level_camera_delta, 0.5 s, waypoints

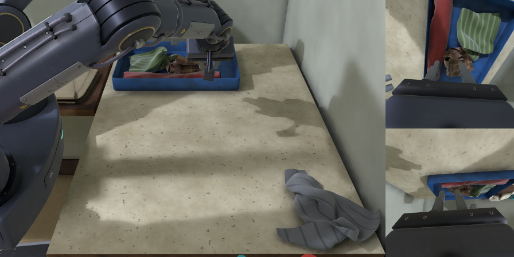R 42 482 950, 1 76 64, -100 2 -2, 26. L -56 474 1114, -1 100 0, -14 0 99, 50. Base. Camera 611, 0 59 81, 100 0 0

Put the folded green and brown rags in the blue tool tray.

R500500500 L501505499500500492487
